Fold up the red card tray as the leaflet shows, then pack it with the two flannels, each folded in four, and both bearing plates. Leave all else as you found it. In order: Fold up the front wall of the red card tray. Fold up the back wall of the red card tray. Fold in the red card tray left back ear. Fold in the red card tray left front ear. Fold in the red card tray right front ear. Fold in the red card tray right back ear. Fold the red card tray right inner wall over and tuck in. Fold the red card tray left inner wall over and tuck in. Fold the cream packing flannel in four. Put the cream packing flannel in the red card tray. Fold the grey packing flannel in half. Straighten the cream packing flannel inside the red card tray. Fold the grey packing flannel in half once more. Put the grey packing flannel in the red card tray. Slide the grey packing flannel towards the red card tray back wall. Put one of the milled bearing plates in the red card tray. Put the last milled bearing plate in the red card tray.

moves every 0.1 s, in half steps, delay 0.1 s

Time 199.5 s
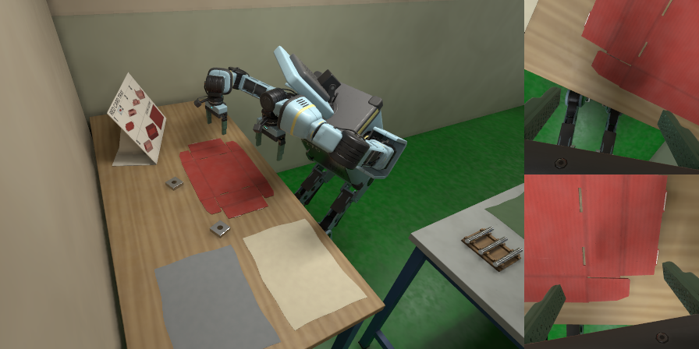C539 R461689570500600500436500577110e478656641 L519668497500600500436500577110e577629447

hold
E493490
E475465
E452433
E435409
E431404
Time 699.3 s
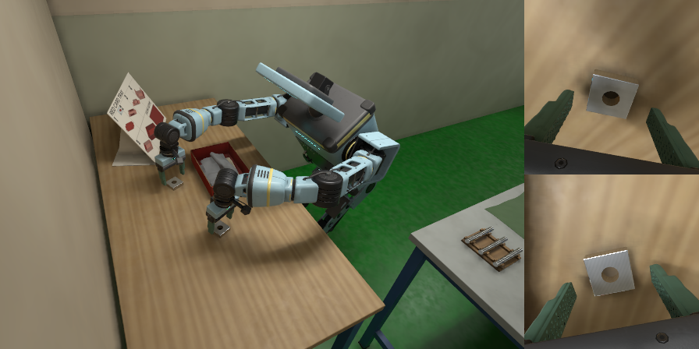C539 R423709500500600500436500423081e475661556 L477710439488599510437500422080e561654429

R502526501 L499524502
R499522502500500500500 L499522502498500499497
R500516500 L500518500
R501512498 L500512500
R500506500
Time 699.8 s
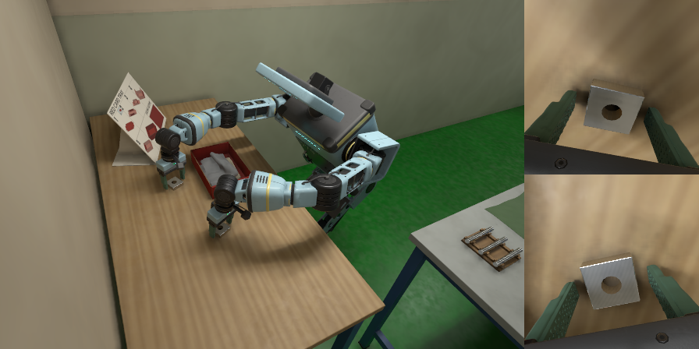C539 R423716500500600499436500423078e474664558 L477716439488599510437500422077e561657429

hold
R500500500500500500460 L500500500500500500460
R500500500500500500460 L500500500500500500460
R500500500500500500460 L500500500500500500460
R500500500500500500460 L500500500500500500490
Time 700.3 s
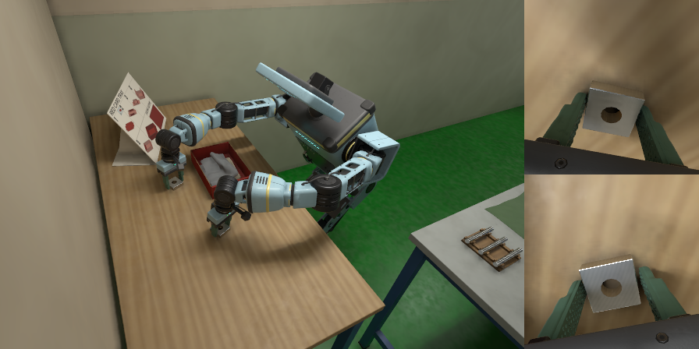C539 R423717500500600499436500423054e474664558 L477716439488599510437500422054e561657429

R500500500500500500490 L500500500500500500490
R500500500500500500490 L500500500502500501490
R500500500500500500490
hold
hold
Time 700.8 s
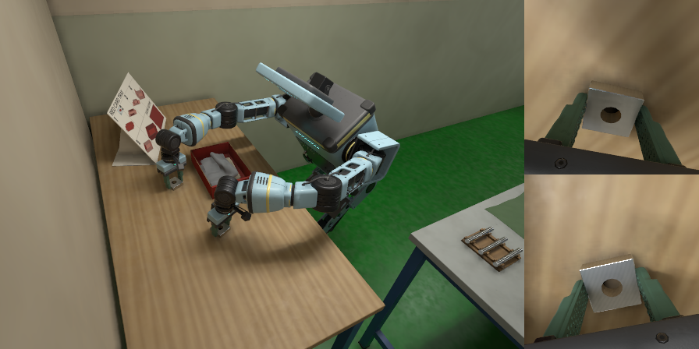C539 R423717500500600499436500423053e474664558 L477716439487599510437500422054e561657429

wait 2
R500494500 L500498500
R500486500 L500494500
R500478500 L500490500
R500474500 L501488498
R500470500 L501488498
R503468499 L500486500498500499500
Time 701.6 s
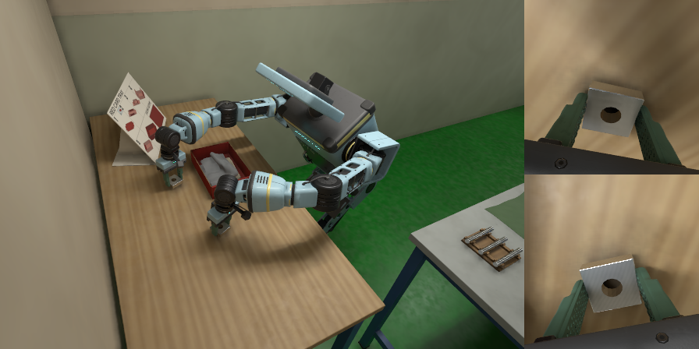C539 R423713500500600499436500423053e474663557 L477715439488599510437500422054e561657429

R502466501502500501500 L500486500
R501464503 L500486500
R506460506500502500500 L500484500
R511456509500504500500 L502482501
R516456515500506500500 L501480503
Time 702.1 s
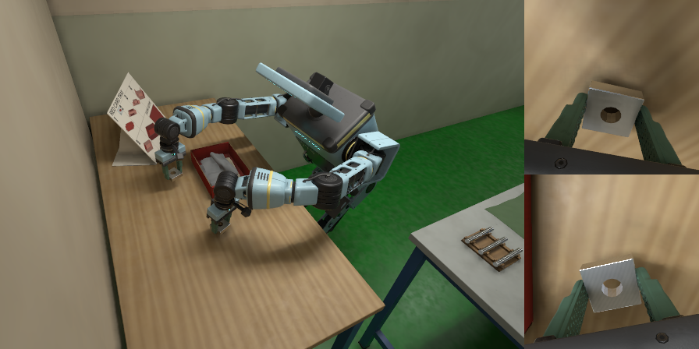C539 R424702501500600500435500424053e474657559 L477711439488599510437500422054e561654429

R522458517500506500500e486474543 L500480500
R525468524501508498500e485476548 L500478500500502500500
R528478526499510497500 L502478501
R533486529499512497500 L501478503500502500500
R539488532500514500500 L501476503500502500500
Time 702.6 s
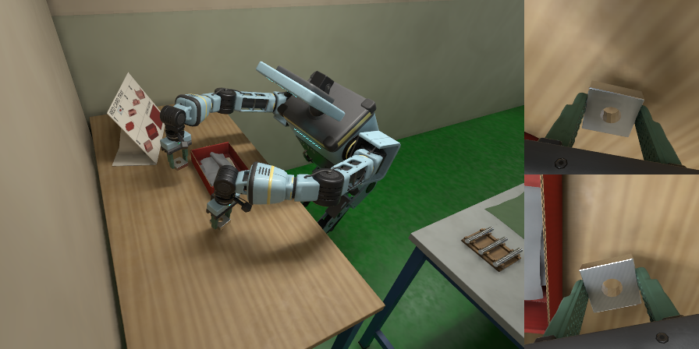C539 R431693507500600500430500429053e469652573 L478705440488599510437500423054e561651430

R545488537500514500500 L502474504500504500500
R547490541501514498500 L504476505500504500500
R546494540501516498500 L503478507500504500500
R544498539500516500500e494496553 L501480506500506500500e498494503
R544502539498514499500e497496553 L504482505500506500500e502490501
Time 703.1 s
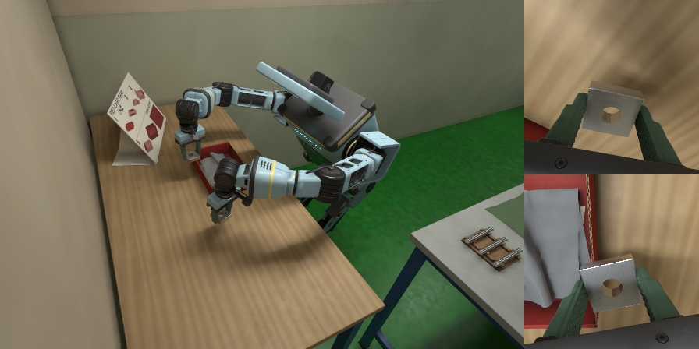C539 R443691517499600500420500440053e466652589 L478699441488599510434500425054e562649430

R544504539499512497500 L506482506500506500500
R542504537501512498500 L503482507
R541510536501512498500 L504490508500504500500
R537510531500510500500 L505490511500506500500
R533512529500508500500 L507488512500508500500
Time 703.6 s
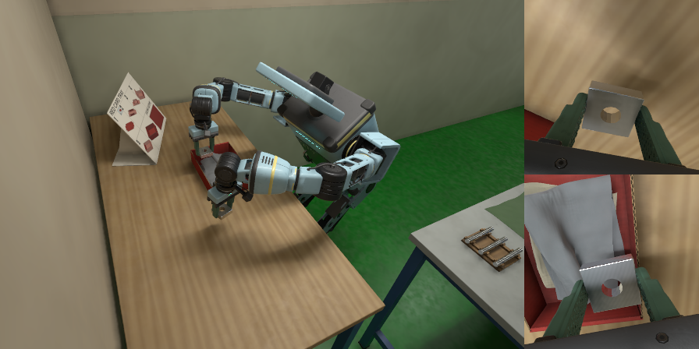C539 R453692526500600500414500449053e466653600 L479695442489599510430500428054e562647430

R530514524501508498500 L507490512500506500500
R526520522501506498500 L507492512500506500500
R522526517500506500500e500504522 L507492512500506500500
R517532514 L508492513500506500500
R512532508 L507494512500506500500
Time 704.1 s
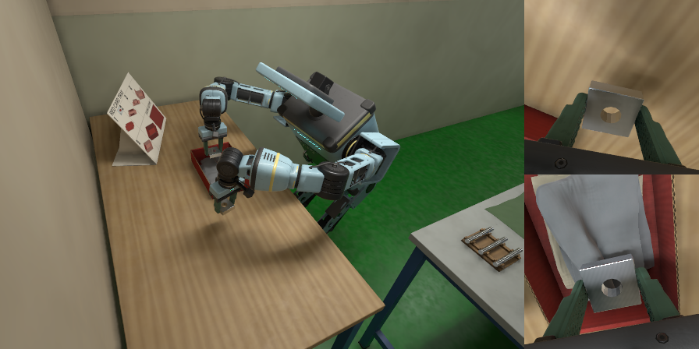C539 R461698532500600500411500455053e466655607 L481693446489599511426500433054e563645430

R505530503 L505496511
R502526501 L506498509500504500500
R502522501 L504498508500504500500
R502520501 L504498508500504500500
R500516500 L503498507
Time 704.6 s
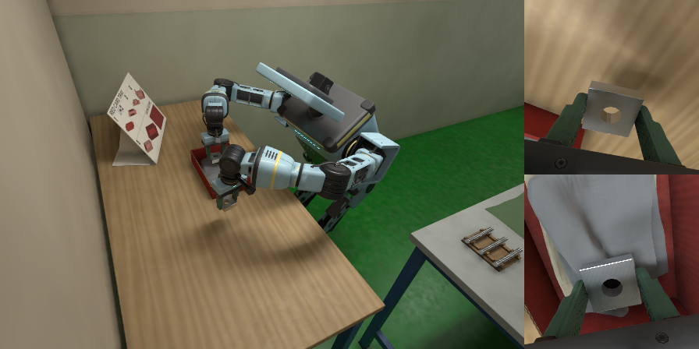C539 R463706533500600500410500455053e466659609 L483692449490599511423499436054e564645429

R500508500
R500502500
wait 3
R500500500
R500504500
R500506500 L502498501
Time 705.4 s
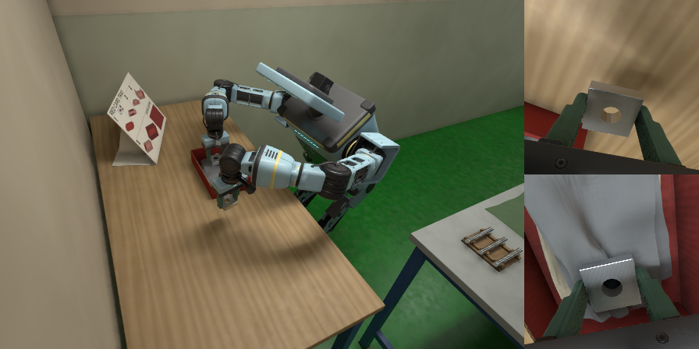C539 R463708533500600500410500455053e466660609 L483692449490599511423499437054e564645429

R500506500
R500506500
R500506500
R502506501
R502506501
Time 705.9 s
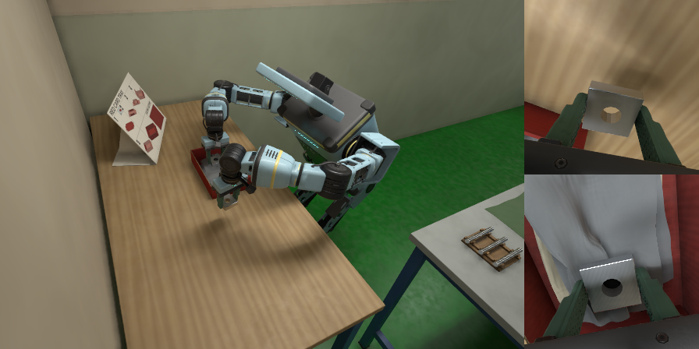C539 R463710533500600500410500455053e466661609 L483691449490599511423499437054e564644429

R500506500 L500500500
R500506500
R500506500
R500508500
R500498500
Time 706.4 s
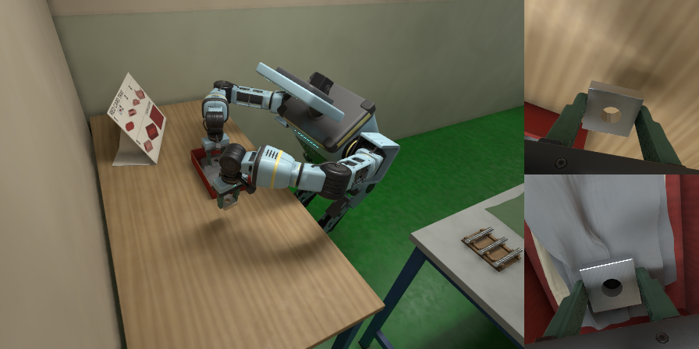C539 R463711533500600500410500455053e466662609 L483691449490599511423499437054e564645429

hold
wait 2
R500500500
hold
hold
R500500500500500500517
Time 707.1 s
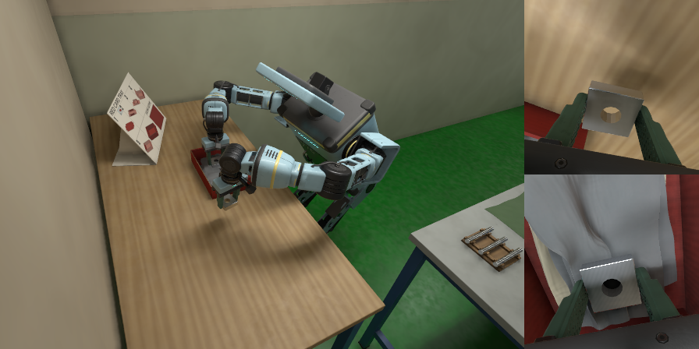C539 R463711533500600500410500455053e466662609 L483692449490599511423499437054e564645429

hold
hold
hold
hold
hold
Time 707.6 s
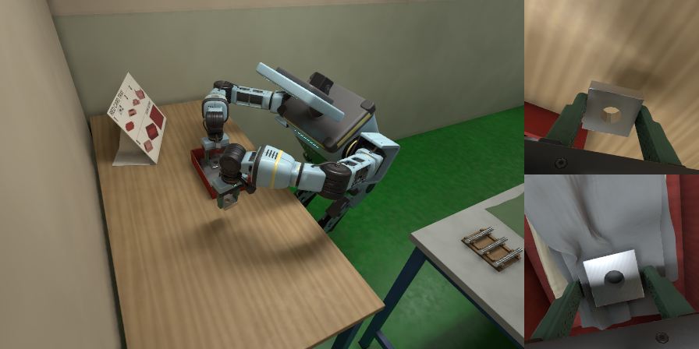C539 R463711533500600500410500455070e466662609 L483692449490599511423499437054e564645429

hold
R500496500
R500494500
R500488500500502500500 L501498503
R500484500 L500498507
R500480500 L498498513500502500500
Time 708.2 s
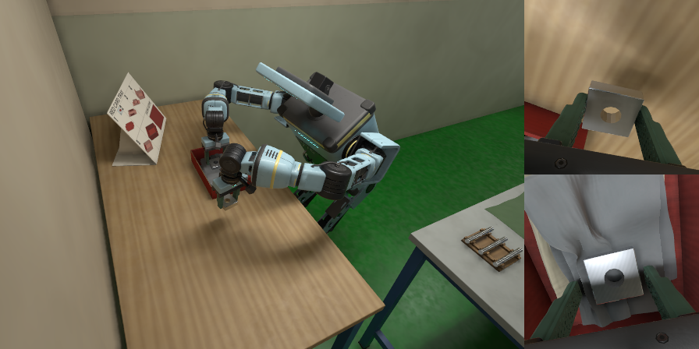C539 R463709533500600500410500456070e466661609 L483691450490599511423500437054e564644429

R500476500 L498496518500504500500
R500472500 L499496523500504500500
R500470500498500499503 L499496528500504500500
R502466501 L495496533500506500500
R499464504500500500504 L495494537502506501500
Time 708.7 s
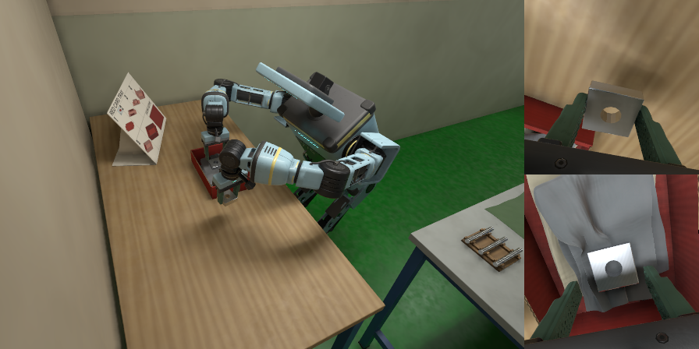C539 R463703533500600500410500456073e466659609 L483691455490599512421500439054e563644431

R498462511 L495496540502506501500
R497460519501500498504 L496496543500506500500
R496460528 L494496549501506498500
R496460536500500500504e509480530 L493496551500506500500
R495466540 L492498552500506500500
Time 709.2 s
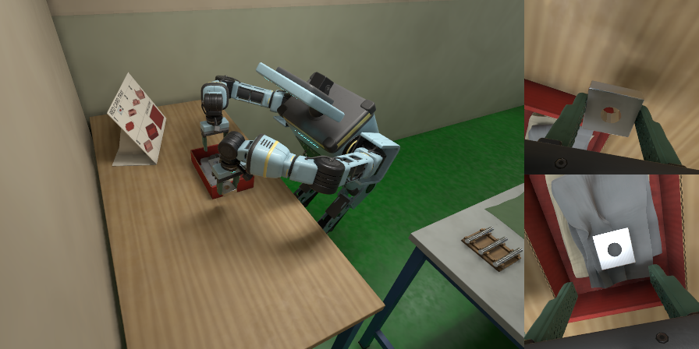C539 R462691538501600500410500456085e467654614 L481690468491599513417500444054e558643436

R497472541502500501503 L493498555500506500500
R498476544 L490500558500506500500
R496478550500500500504 L489502560500506500500
R495482554 L489502560502506501500
R494484556500500500503 L487502561502506501500
